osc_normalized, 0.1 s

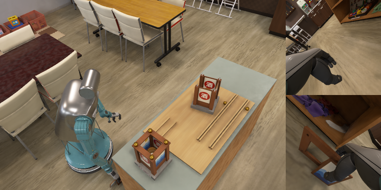R 277 -280 121, -10 9 -99, 70 -70 -14, 51, tips 15 14 124, 21 79 125, 4 80 125. L 286 295 258, 3 2 -100, -81 -59 -3, 39, tips 15 -20 125, 21 -74 126, 4 -74 126. Base. Camera 688 -1115 2101, -5 69 -73, 99 -4 -10

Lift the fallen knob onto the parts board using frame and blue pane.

[0.003, -0.003, 0.000, 0.000, 0.000, 0.000, 0.11, 0.000, 0.006, 0.000, 0.000, -0.009, 0.000, 0.000, -0.006, 0.000, 0.000, 0.000, 0.000, 0.000, 0.000, 0.000, 0.18, 0.000, 0.000, 0.000, 0.000, 0.000, 0.000, 0.000, 0.000, 0.000, 0.000, 0.000, 0.000]
